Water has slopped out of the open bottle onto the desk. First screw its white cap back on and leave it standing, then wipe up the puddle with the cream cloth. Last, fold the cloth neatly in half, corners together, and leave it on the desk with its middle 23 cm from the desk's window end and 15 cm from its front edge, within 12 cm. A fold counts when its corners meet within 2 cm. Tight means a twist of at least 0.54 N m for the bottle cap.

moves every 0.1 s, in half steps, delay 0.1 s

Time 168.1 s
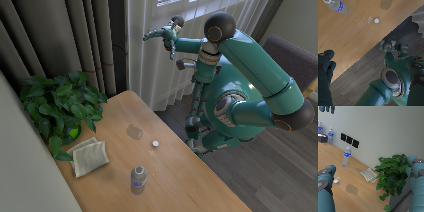C550 R517627442461507408415460534126t500425646i512574647m488574647e542684539 L544613356501600500507500600126t500575645i512426647m488426647e602592326

hold
R498500499
R495502493501498498500
R490506481504496495500
R482512469507492495500e479498469
R476520454511488493500e471498457
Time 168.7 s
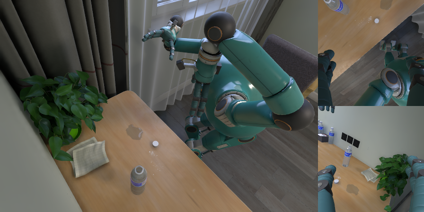C550 R516628440462509408414460532126t500425646i512574647m488574647e540683538 L544613356501600500507500600126t500575645i512426647m488426647e602592326

R474526438515484492500e466490447
R475534421518482492500e463484439
R481544405523478491500e459478425
R489554393529474493500e458472414
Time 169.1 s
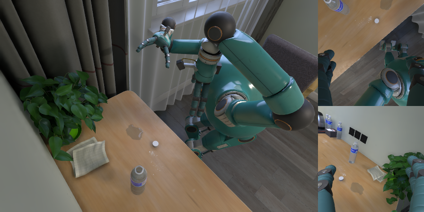C550 R511634427473520406409463518126t500425646i512574647m488574647e533681527 L544613356501600500507500600126t500575645i512426647m488426647e602592326

R501564382534470495500
R514576375538466498500
R527586373543464502500
R537594379547464503500e480448391
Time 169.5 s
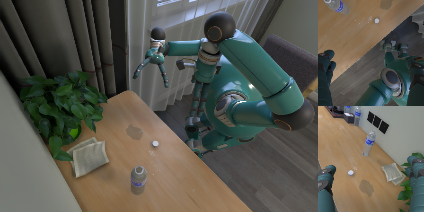C550 R511648402496544410407466488126t500425646i512574647m488574647e525675507 L544613356501600500507500600126t500575645i512426647m488426647e602592327

R545602391549464508500e489444390
R550606408551464512500e499442391
R547606427552466516500e508444392
R538600446551468517500e516442398
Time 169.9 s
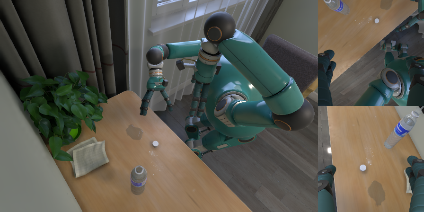C550 R521671379515573433417472451126t500425646i512574647m488574647e522663483 L544613356501600500507500600126t500575645i512426647m488426647e602592327

R530594462548470517500e524448405
R519582477546474521500e530456413
R509568489541478519500e532460425
R501554498537482518500e532464438
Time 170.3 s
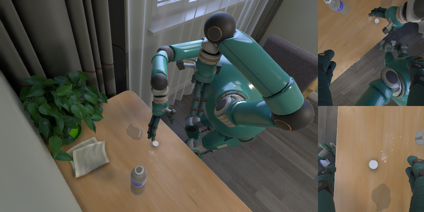C550 R528692371515594468434485426126t500425646i512574647m488574647e527653462 L544613356501600500507500600126t500575645i512426647m488426647e602592327

R496540502531486519500e531472445
R495528503525490516500e528478458
R493520505521492513500e524482468
R493514505513494509500e515492479
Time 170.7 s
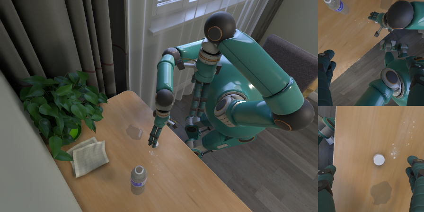C550 R527701372505599491444495417126t500425646i512574647m488574647e534646450 L544613356501600500507500600126t500575645i512426647m488426647e602592327

R495506503507496504500e509496487
R499502502503500503500
R500498500
hold
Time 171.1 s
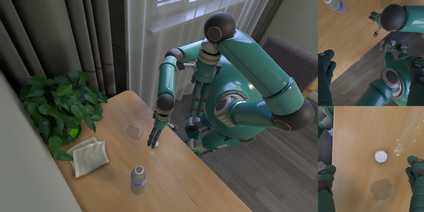C550 R526703373500600500447500415126t500425646i512574647m488574647e536645447 L544613356501600500507500600126t500575645i512426647m488426647e602592327

hold
R500502500
L500496500
R500502500e503496500 L502486501e504486501
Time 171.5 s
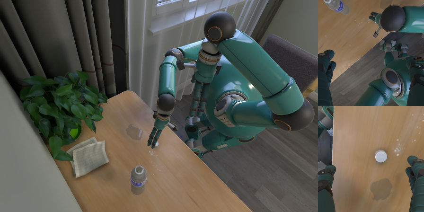C550 R526703373500600500447500415126t500425646i512574647m488574647e536645447 L544613356501600500507500600126t500575645i512426647m488426647e602592327

Re504488498 L503476500e506474500
R500502500e507484498 L503470500e506468500
Re507486498 L500468500500500500500e501466498
Re508484497 L500464500e500464497
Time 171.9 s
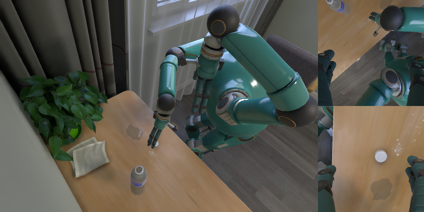C550 R526703373500600500446500416126t500425646i512574647m488574647e537643447 L545608356501600500507500600126t500575645i512426647m488426647e602587327

Re511482496 L500462500e501462496
Re511482496 L500464500e500464494
R500500500e511482496 L497470500e498468493
R500500500e511486496 L497478500e497476495
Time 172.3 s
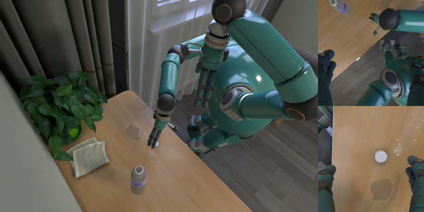C550 R526703373500600500447500416126t500425646i512574647m488574647e539639446 L545600356500600500507500600126t500575645i512426647m488426647e602579326

R500498500e507490498 L497484500e495484496
R500498500e503494500
hold
L500500500
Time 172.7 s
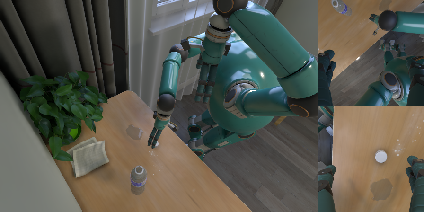C550 R526703373500600500447500415126t500425646i512574647m488574647e541636446 L544597356501600500507500600126t500575645i512426647m488426647e601575325

hold
hold
hold
L497500500
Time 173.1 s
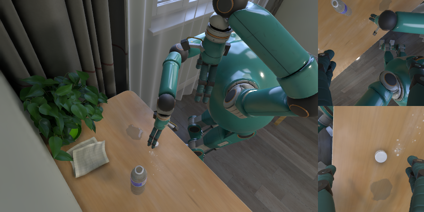C550 R526703373500600500447500415126t500425646i512574647m488574647e541636446 L544597356501600500507500600126t500575645i512426647m488426647e601575325

L492504501503504500500
L483512504506510500500
L472520505510516501500
L462526507513520503500e465522476
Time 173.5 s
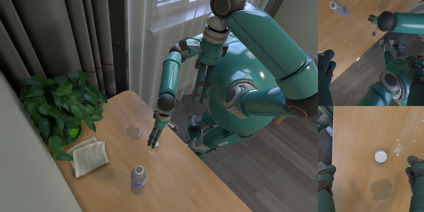C550 R526703373500600500447500415126t500425646i512574647m488574647e541636446 L542598356501600502511498599126t500575645i512426647m488426647e600576325

L454532508517526504500e459532468
L448538508522530505500e455538464
L443544509526530506500e453548460
L440550509531530510500e453558457
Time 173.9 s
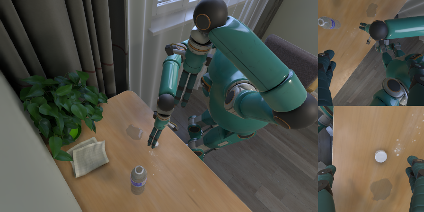C550 R526703373500600500447500415126t500425646i512574647m488574647e541636446 L533605358500599514529486595126t500575645i512426647m488426647e591582319

L438552508535532514500e458570454
L438554502538530520500e464580453
R500500500 L437554494540524524500e473592451
L441554483540518527500
